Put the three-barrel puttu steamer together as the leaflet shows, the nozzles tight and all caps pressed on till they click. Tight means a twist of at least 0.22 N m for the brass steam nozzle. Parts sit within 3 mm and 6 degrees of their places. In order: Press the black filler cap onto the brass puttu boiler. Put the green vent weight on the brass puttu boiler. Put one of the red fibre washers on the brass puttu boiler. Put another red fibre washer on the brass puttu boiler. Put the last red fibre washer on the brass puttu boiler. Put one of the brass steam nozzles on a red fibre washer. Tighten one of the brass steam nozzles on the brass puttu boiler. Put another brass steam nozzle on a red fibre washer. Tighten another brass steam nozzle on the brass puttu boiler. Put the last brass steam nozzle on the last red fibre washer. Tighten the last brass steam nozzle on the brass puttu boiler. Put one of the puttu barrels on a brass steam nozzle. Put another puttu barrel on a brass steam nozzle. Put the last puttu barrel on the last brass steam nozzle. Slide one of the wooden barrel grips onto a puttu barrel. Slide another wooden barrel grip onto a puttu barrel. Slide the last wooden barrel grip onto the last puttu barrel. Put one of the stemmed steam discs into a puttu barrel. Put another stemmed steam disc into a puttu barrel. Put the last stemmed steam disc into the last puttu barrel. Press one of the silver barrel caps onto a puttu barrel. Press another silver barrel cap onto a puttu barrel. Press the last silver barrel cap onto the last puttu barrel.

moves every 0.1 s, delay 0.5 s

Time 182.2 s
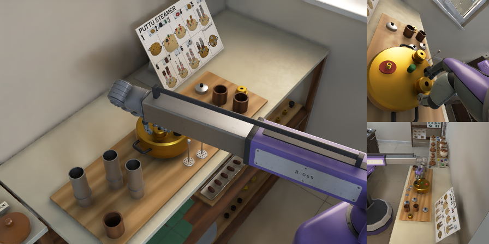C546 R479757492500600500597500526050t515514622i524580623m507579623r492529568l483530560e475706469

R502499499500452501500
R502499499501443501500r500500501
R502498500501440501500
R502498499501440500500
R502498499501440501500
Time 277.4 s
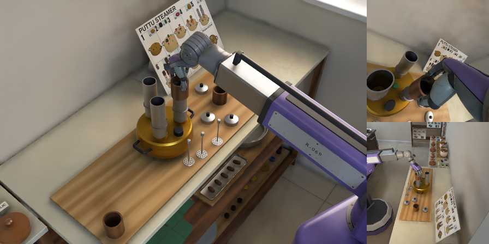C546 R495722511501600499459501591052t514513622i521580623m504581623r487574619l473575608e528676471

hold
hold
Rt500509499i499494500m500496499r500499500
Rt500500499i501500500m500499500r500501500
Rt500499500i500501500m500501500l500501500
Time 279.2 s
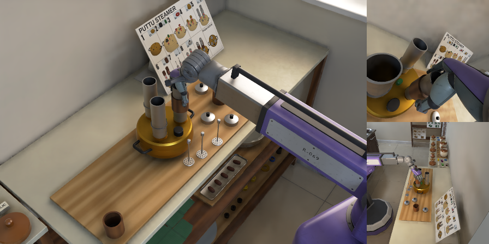C546 R495735511501600499460501591073t514503622i521591622m504591623r487591619l472590604e528687471

R528488513
R539506519
R543520522
R544528525
R542531528
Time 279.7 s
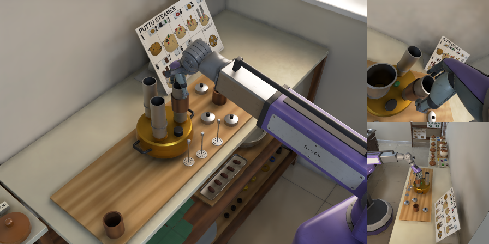C546 R496725511501600499459501591072t515504622i521591622m504591623r487591619l472592603e528680471

R538532531501500500500
R534533535
R530533538
R526532540
R521530539501501501500
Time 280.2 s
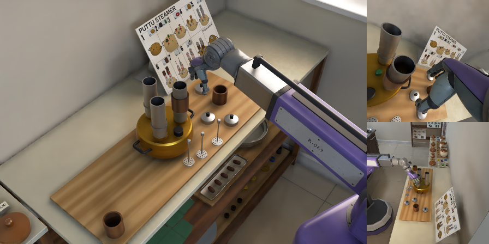C546 R516734523501600499459501591071t515504622i521591622m504591623r487591619l472592603e546686480

R517529539
R513527536
R511524533
R508521527
R507517523
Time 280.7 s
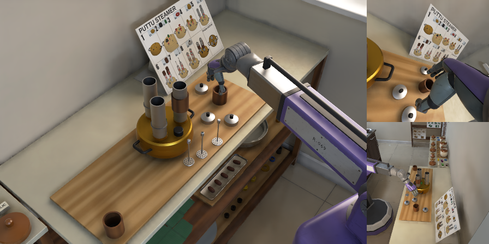C546 R529749540501600499459501591071t515504622i521591622m504591623r487591619l472592603e556697493

R504515515
R503511509
R502507504
R502505501
hold
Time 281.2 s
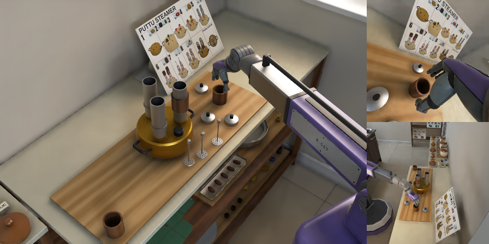C546 R534761557500600500460500592071t515504622i521591622m504591623r487591619l472592603e560709509

hold
hold
hold
hold
R500504499
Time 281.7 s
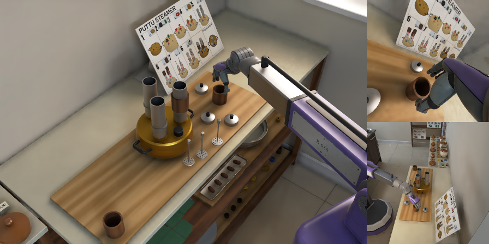C546 R535767560500600500460500592071t515504622i521591622m504591623r487591619l472592603e560714514

R500509499500499500500
R500513499
R501512500t500501500i500498500m500499500r500498500l500499500
R501508500t500505500i500495501m500495500r500494500l501496501
R501504499t500508500i500492500m500492499r500491500l501493502
Rt500510500m500490500r500490500l500495502
R501499499t500509500i500496500m500495500r500495500l500496502
Rt500503500i500495500m499500500r500496500l500495502
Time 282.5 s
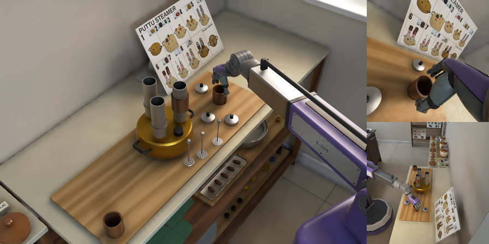C546 R534770560500600500459500591071t515504622i521591622m504591623r487591619l472592603e560717514

Rt500498500i500496500m500499500r500496500l500497501
Rt500505499i500492500m500495499l500495501
Rt501514498i500490500m500494499l500496501
Rt501517498
Rt501519497i500488499m500492499r500499500l500498500
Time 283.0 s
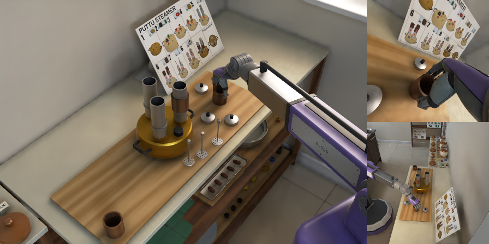C546 R534772560500600500459500591055t515512622i521583623m504583623r487580619l472585606e560719514

R501498500t501518497i499487499r500496500l500496501
R501493500
R501486499m501492499
R500475498
R498463497
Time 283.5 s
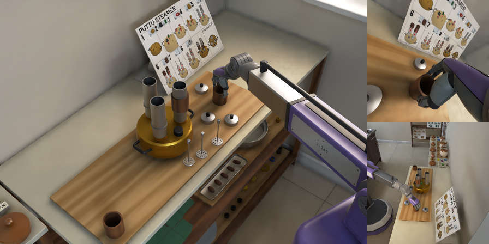C546 R534772560500600500459500591053t515513622i521581623m503582623r487576619l472578607e560719514

R494452495
R489446492
R483445488500499500500
R478446484500497500500
R473449480500495500500
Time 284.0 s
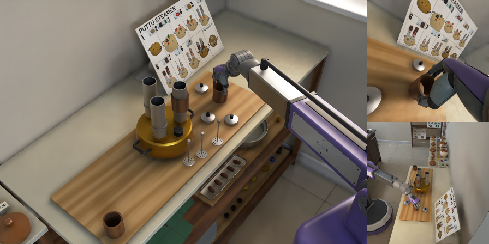C546 R534766560500600500459500591053t515513623i521580623m504581623r487573619l472574608e560711513

R468452477500494500500
R465457475499494500500
R462461473499494501500
R459465472500494501500
R458468471500494501500
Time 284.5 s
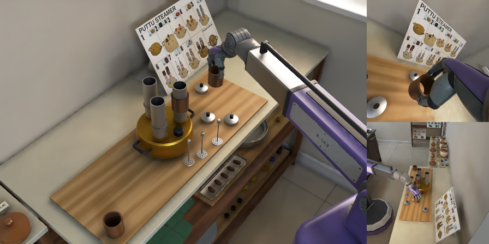C546 R528743556500600500458500591053t515513623i521580623m504581623r487573619l472574608e555694510

R457472470500494500500t500517496
R456473469500494500500
R456475469500494500500
R458477470499495501500
R460480472499495501500
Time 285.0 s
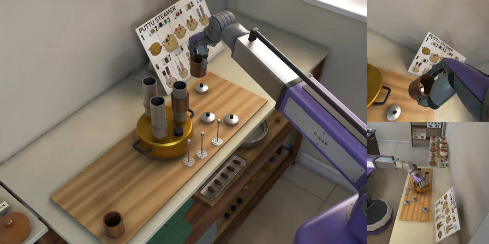C546 R510722543500600500449500586053t515513623i521580623m504581623r487573619l472574608e542676501

R463482474500496501500
R467487476500497500500
R473493480
R480499485500499501500
R487504490500499501500
